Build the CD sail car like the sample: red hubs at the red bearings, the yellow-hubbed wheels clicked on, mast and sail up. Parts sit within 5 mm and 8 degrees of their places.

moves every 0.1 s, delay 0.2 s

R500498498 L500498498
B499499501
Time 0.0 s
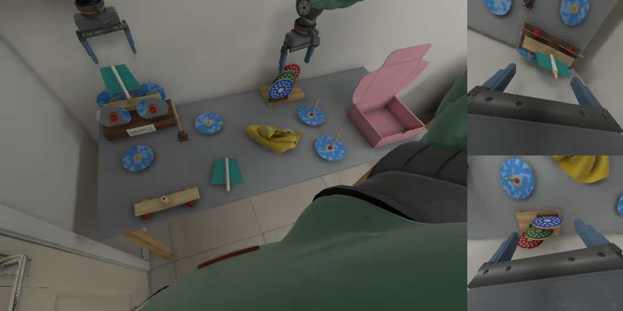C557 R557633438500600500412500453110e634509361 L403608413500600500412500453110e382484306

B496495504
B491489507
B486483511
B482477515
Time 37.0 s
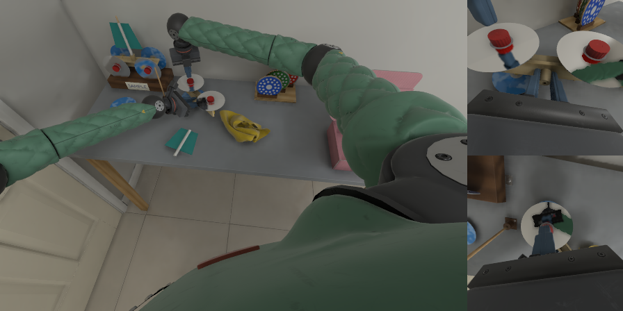C557 R450657452496599512596500528000e565597387 L459674432562547563564515425020e362603296

R499514498
R499518498
R499523498
R499523499
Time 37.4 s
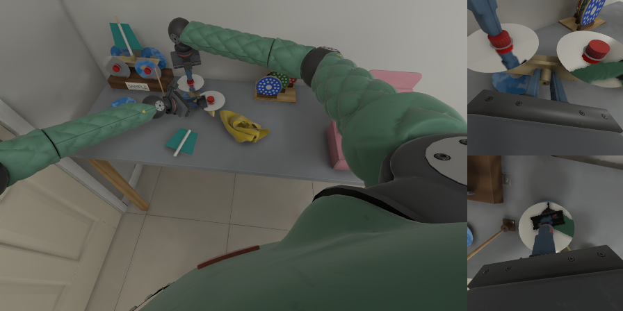C557 R450659453496599512596500528000e564599387 L459674433562547563564516425020e362603297

R499521499
R499510499
R499497498 L500498499
R499484498 L500492499
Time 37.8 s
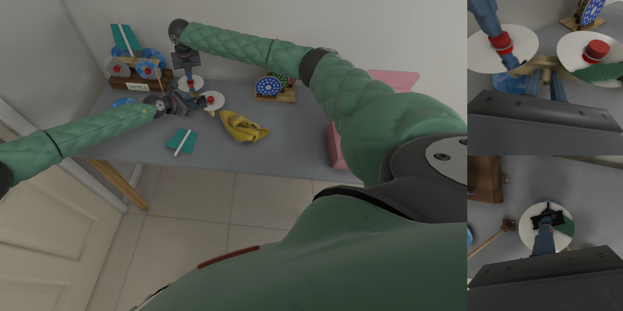C557 R450659454497599511596500528000e563599388 L458674434562547563565516425020e362604298

R499471498 L500485497
R500466496 L501479496
R501470495 L502478495
R501482497 L502485497
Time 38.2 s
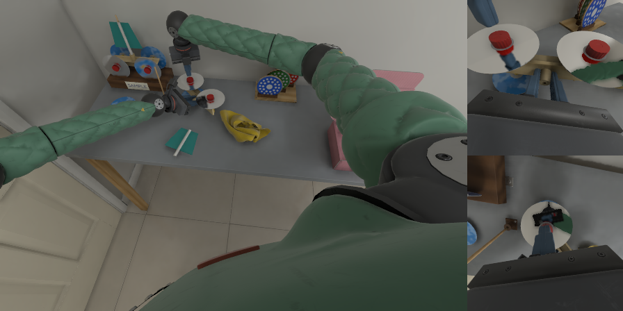C557 R450651452497599511596500528000e566595386 L459670431562547563565515425020e361598296

L501493498
hold
hold
hold
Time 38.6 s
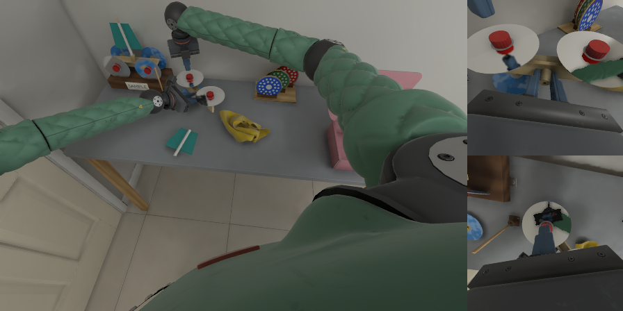C557 R450647452496599512596500528000e565594388 L459668432562547563565515425020e359596298

hold
hold
hold
hold
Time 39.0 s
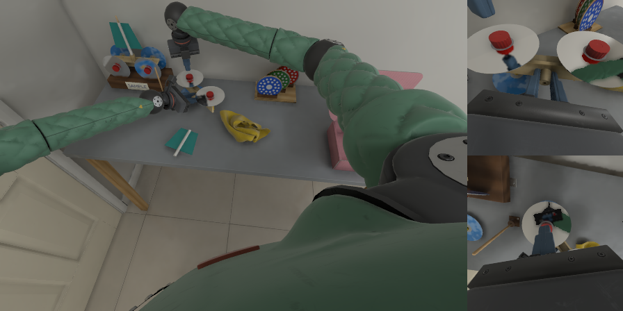C557 R450647452496599512596500528000e566594387 L459668432562547563565515425020e359595298

hold
R499498498 L501496498
R499496498 L501495497501499500500
R497490499500499500500 L502492491501497499500e500491504
R495485500 L504490483502496497500e498468512
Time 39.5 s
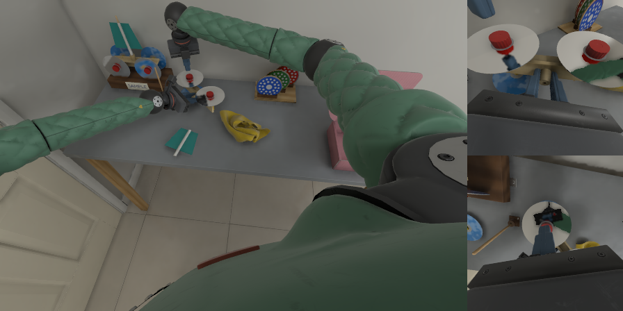C557 R450647452497599512596500528000e566594387 L459667432562547563565516426020e359594298

R493483500500498500500 L503489480502495496500e501450519
R492483500500498500500 L498491479501493495500e506452519
R489482500500497501500 L495493476501491494500e505465512
R481477500500496501500e474489505 L488492466501485492500e494478500
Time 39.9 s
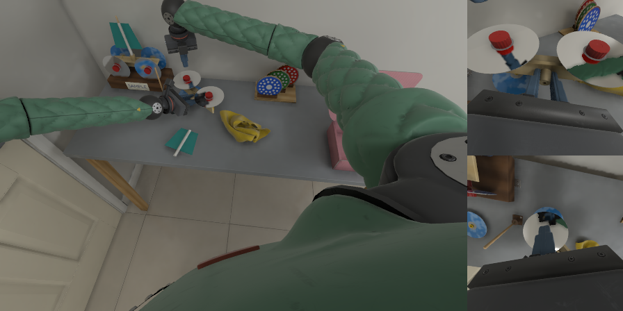C557 R448641453496599511595500530000e564591389 L458665426559542569571514431020e359568307

R472471499500494501500 L478489458502480490500e479494483
R462468497500493501500 L464488457501475490500e467514468
R456475494500493500500 L453492461499472490500e463524461
R452483492500493500500 L445494472497471492500e470522465
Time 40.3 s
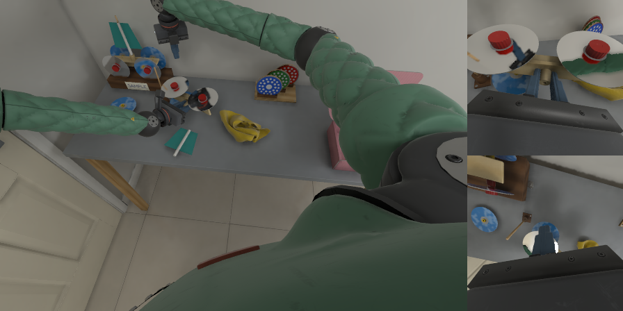C557 R437631452494599510593502538000e554586390 L448661410542534584589504454020e351560300

R450492490500493500500 L439498481495470495500e479511475
R450499489500494500500 L435499492495470498500e489500487
R450505487500494500500 L433501500494470500500e495495495
R449510485500494500500 L429503506493470502500e495509492
